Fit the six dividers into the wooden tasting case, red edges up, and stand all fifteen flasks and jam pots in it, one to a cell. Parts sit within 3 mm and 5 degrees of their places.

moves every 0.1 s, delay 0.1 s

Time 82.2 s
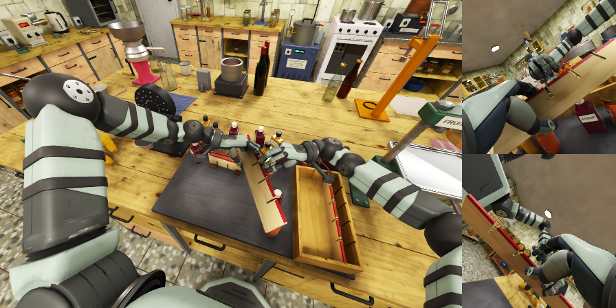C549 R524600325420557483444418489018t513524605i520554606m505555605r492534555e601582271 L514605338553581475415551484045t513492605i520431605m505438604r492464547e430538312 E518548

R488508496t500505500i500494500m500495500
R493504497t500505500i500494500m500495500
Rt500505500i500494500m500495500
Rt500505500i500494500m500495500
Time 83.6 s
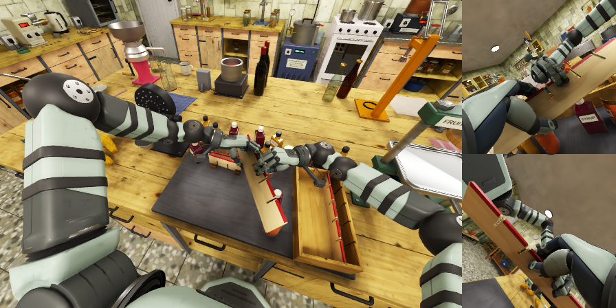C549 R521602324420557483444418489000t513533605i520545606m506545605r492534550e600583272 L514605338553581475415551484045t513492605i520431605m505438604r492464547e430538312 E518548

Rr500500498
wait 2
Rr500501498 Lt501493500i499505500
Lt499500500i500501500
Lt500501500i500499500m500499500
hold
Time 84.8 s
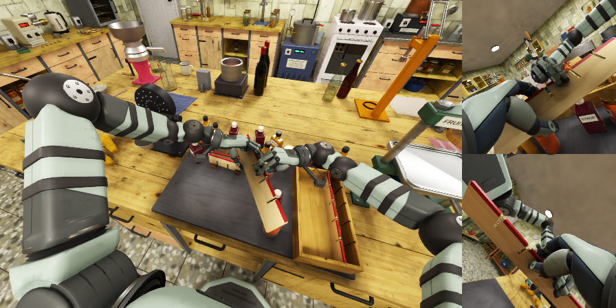C549 R521602324420557483444418489000t513533604i520545606m506545605r492536547e600583272 L514605338553581475415551484058t513498605i520424605m505431605r492464547e430538312 E518548

Lt500508500i500491500m500486501r500501504
Lt500504500i500497500r500501504
Lr500501504
Lr500501504
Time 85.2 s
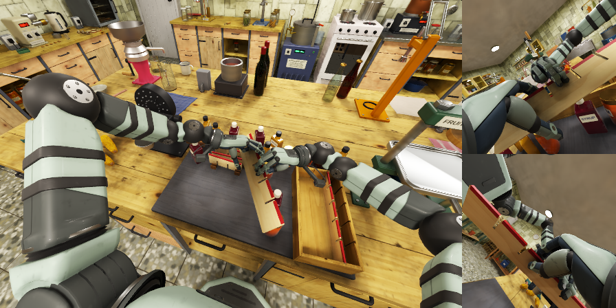C549 R521602324420557483444418489000t513533604i520545606m506545604r492536547e600583272 L514605338553581475415551484076t513505605i520417605m505417606r492466553e430538312 E518548

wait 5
Ri498492497m499497499r500501500
hold
hold
hold
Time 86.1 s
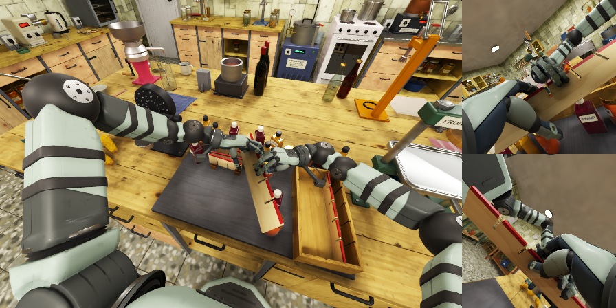C549 R521602324420557483444418489000t513533604i521545606m505545605r492537547e600583271 L514605338553581475415551484076t513505605i520417605m505417606r492466555e430538312 E518548

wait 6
L498497500
L495492501
L491486503
L488481505
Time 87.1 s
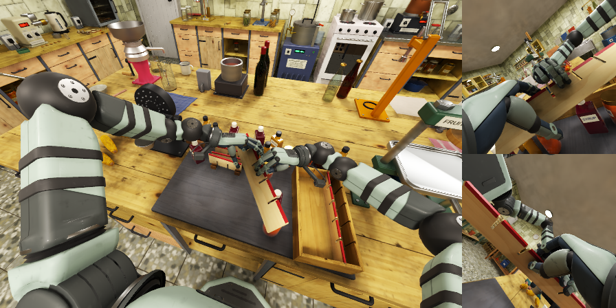C549 R521602324420557483444418489000t513533604i521544606m505546605r492537547e600583271 L512602339553581475415551484076t513505605i520417605m505417606r492466555e428537311 E518548

L487480505
L489483504
L494489502
hold
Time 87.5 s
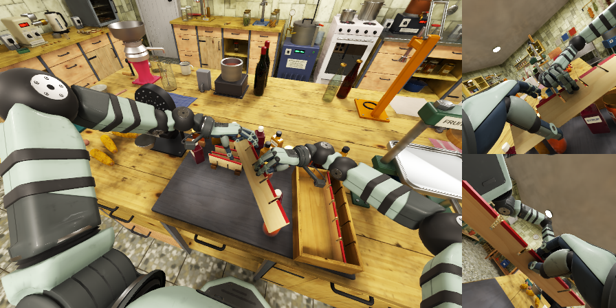C548 R521602324420557483444418489000t513533604i521544606m505546605r492537547e601583272 L508595341553581475415551484076t513505605i520417605m505417606r492466555e424535308 E518548

L500499499
hold
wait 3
L500499497
hold
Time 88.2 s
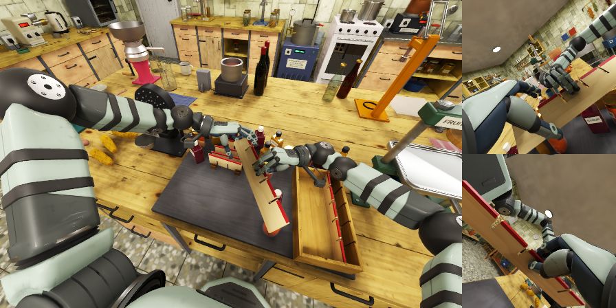C549 R521602324420557483444418489000t513533604i521544606m505546605r492537547e600583272 L507595341553581475415551484076t513505605i520417605m505417606r492466555e424534307 E518548

hold
hold
R504496498500501498500t502510497
R510494496500502495500t502509497m500497499
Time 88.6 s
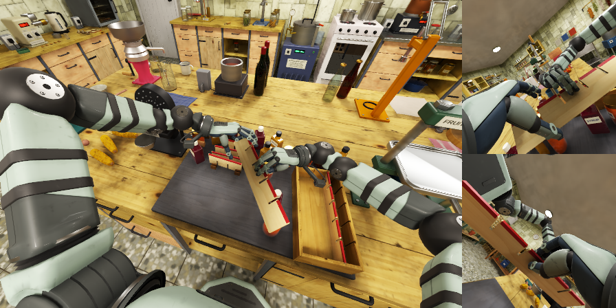C549 R521601324421558483443419489000t513533604i521544606m505546605r492537547e601582271 L507595341553581475415551484076t513505605i520417605m505417606r492466555e424534307 E518548

R518496494500505492500i498493497e515485487
R525500492500507489500t502508498i498494498m500498499e519481482 L501499498t500499500i500501500m500501500
R530503491500508487500 Lt500495500i500505500m500505500
R533506492500508485500i498495498r500499500 L502500499t500492500i500508500m500508500
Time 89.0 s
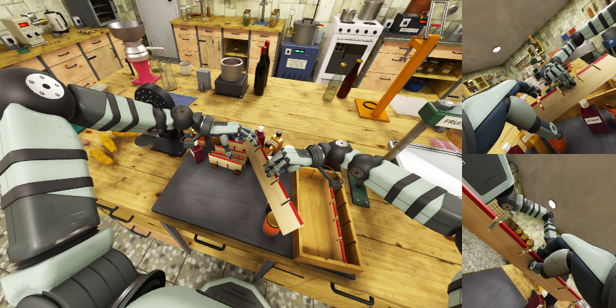C548 R532601321429570490430429496000t513532605i520544606m505546605r492537547e609573263 L508594341553581475415551484073t513503605i520418606m505418606r492466555e424534307 E518548

R533508492499508485500r500499501 L507502500502501501500t500490500i500510500m500510500
R532509492499509485500 L515506501503503503500t500490500i500511500m500511500
R533511492500509485500 L527511504506505505500t500490500i500511500m500511500
R533511492500509485500 L537514506508506506500t500490500i500511500m500512500
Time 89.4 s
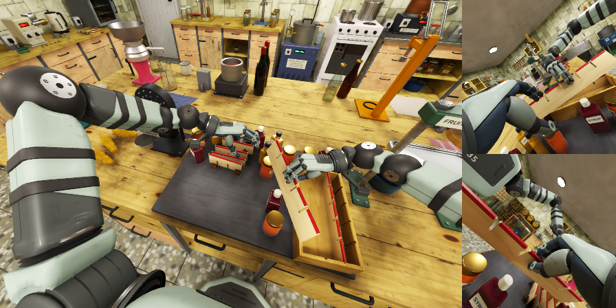C548 R547606319446584498416446507000t513532605i520544606m505546605r492536548e614562254 L514597343549584477413548490048t513492605i520432606m505431606r492466555e432535311 E518548

R533512492500509485500 L544517507509507507500t500490500i500505500m500505500
R532513492500508485500 L546518507510507507500t500497500i500505500m500505500
R531514492499508485500e503487486 L546518507511508507500t500497500
R530515492499509485500e502490488 L545518507511508507500t500499499m500502499
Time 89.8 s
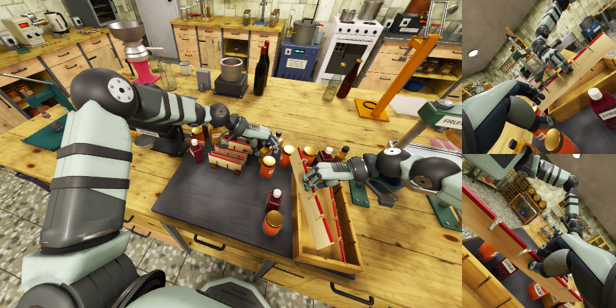C548 R563614315469595503407469521000t513532605i520544606m505546605r492536548e616554245 L536607347535593486407537509033t513484605i520439606m505439606r492466555e451539315 E518548

R528516493500508486500e501491490 L543517507510507507500t500493499i500504499m500504499r500500499
R524515494500507487500e500494494 L539516506509506506500t500499500i500501500m500501500r500500501
R515514495499504491500 L530512504507505505500t500499500
R507511497500502496500 L518507503505503503500r500500501
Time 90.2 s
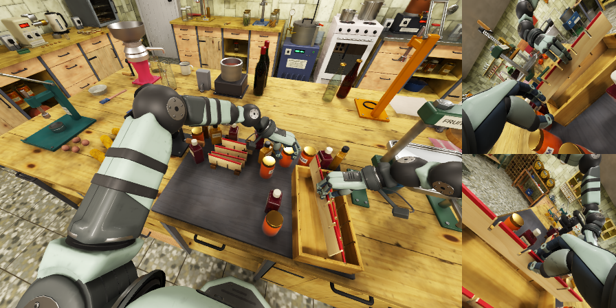C548 R573620313483599505406483529000t513532605i520544606m505546605r492536548e616552241 L550613350526596494406527520028t513481604i520441605m505441605r492466556e469547317 E518548

R502506499500501498500 L507503502i500499500m500499500
L501500500
L498499498500500500500
hold
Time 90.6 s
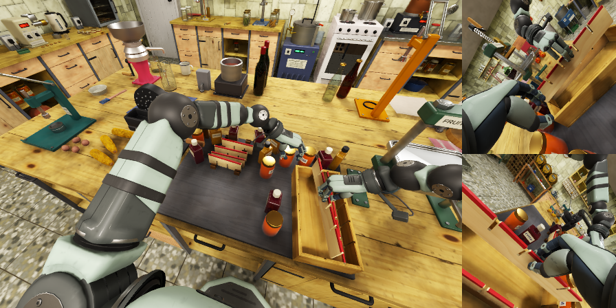C548 R574622313485599505406485530000t513532605i520544606m505546605r492536548e616552241 L553614350525597495406526521029t513481604i520440605m505440605r492466556e471548316 E518548

L499499499
hold
R498499500
R497499500
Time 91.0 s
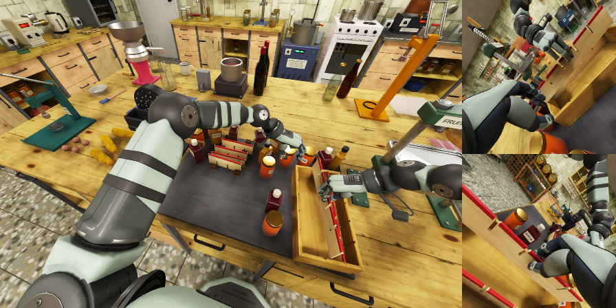C548 R574622313485599505406484530000t513532605i520544606m505546605r492536548e616552241 L553614350525597495406525521029t513481604i520440605m505440605r492466556e471549316 E518548

hold
hold
hold
Rt503511496i499494498m500496498 L506497497
Rt503512496m500495498 L515496495500499500500
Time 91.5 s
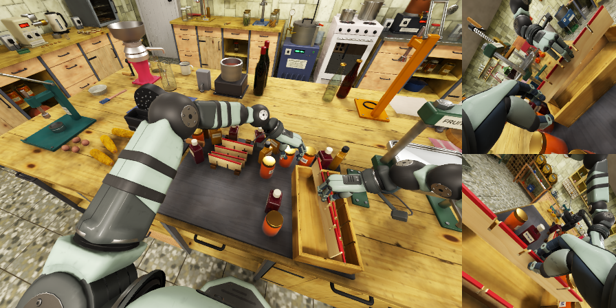C548 R573622313485599505406484530000t513532605i520544606m505546605r492536548e616552242 L553613350525597495406526521029t513481604i520440605m505440605r492466556e472549316 E518548

Rt503513495i498493497r500500499 L527494493500498500500
Ri498492497 L537493490501497500500
Rr500501499 L541495489
L538498490500498499500
